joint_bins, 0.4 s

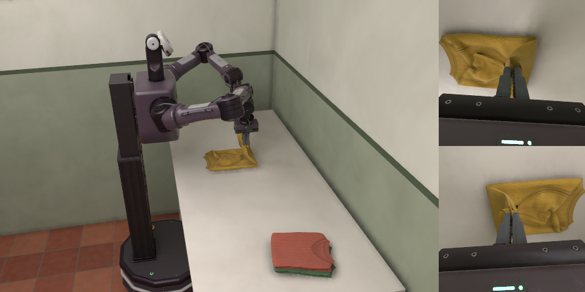R joints 110 32 -107 108 -71 16 77, 452 -75 141, 0 14 -99, -100 0 0, 2. L joints 111 31 -108 108 -70 17 78, 452 69 142, 0 -14 -99, 100 0 0, 4. Torso joints 682. Base. Camera 66 -1735 1087, 13 86 -49, 99 -17 -2

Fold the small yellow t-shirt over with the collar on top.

119 136 128 154 133 111 144 0 122 135 124 154 136 112 145 0 128 128 128 128
